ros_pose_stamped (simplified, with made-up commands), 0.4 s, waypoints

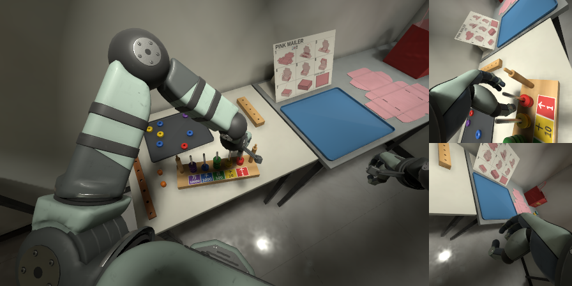R 478 -310 237, 0 1 -100, 99 -14 0, 9, tips 15 24 91, 15 55 91, 5 37 62, -9 34 55. L 503 55 138, 1 0 -100, -99 12 0, 41, tips 13 -12 105, 20 -66 105, 6 -66 105, -8 -34 55. Base. Head 21 54. Camera 123 24 692, 54 21 -81, 35 -94 0
right_pose: {position: {x: 0.4776, y: -0.3102, z: 0.2365}, orientation: {x: -0.756, y: -0.655, z: -0.002, w: 0.002}}
right_gripper: {position: 0.0092}
right_thumb: {thumb_x: 0.0147, thumb_y: 0.0241, thumb_z: 0.0907}
right_index: {index_x: 0.0150, index_y: 0.0550, index_z: 0.0913}
right_middle: {middle_x: 0.0054, middle_y: 0.0367, middle_z: 0.0620}
right_ring: {ring_x: -0.0086, ring_y: 0.0341, ring_z: 0.0553}
left_pose: {position: {x: 0.5031, y: 0.0546, z: 0.1383}, orientation: {x: -0.664, y: 0.748, z: -0.001, w: 0.003}}
left_gripper: {position: 0.0409}
left_thumb: {thumb_x: 0.0128, thumb_y: -0.0123, thumb_z: 0.1049}
left_index: {index_x: 0.0201, index_y: -0.0659, index_z: 0.1053}
left_middle: {middle_x: 0.0056, middle_y: -0.0658, middle_z: 0.1055}
left_ring: {ring_x: -0.0083, ring_y: -0.0335, ring_z: 0.0549}
base: {forward: 0.0000, left: 0.0000, turn_left: 0.000}
head: {pan: 0.359, tilt: 0.949}

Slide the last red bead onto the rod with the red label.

right_pose: {position: {x: 0.4776, y: -0.3100, z: 0.2366}, orientation: {x: -0.756, y: -0.655, z: -0.002, w: 0.002}}
right_thumb: {thumb_x: 0.0143, thumb_y: 0.0239, thumb_z: 0.0907}
right_index: {index_x: 0.0150, index_y: 0.0551, index_z: 0.0913}
right_middle: {middle_x: 0.0054, middle_y: 0.0370, middle_z: 0.0612}
right_ring: {ring_x: -0.0086, ring_y: 0.0341, ring_z: 0.0554}
left_pose: {position: {x: 0.5039, y: 0.1251, z: 0.1629}, orientation: {x: -0.623, y: 0.782, z: 0.000, w: 0.004}}
left_gripper: {position: 0.0412}
left_thumb: {thumb_x: 0.0128, thumb_y: -0.0120, thumb_z: 0.1049}
left_index: {index_x: 0.0201, index_y: -0.0662, index_z: 0.1053}
left_middle: {middle_x: 0.0055, middle_y: -0.0661, middle_z: 0.1055}
left_ring: {ring_x: -0.0083, ring_y: -0.0336, ring_z: 0.0548}
base: {forward: 0.0000, left: 0.0002, turn_left: 0.000}
head: {pan: 0.357, tilt: 0.948}
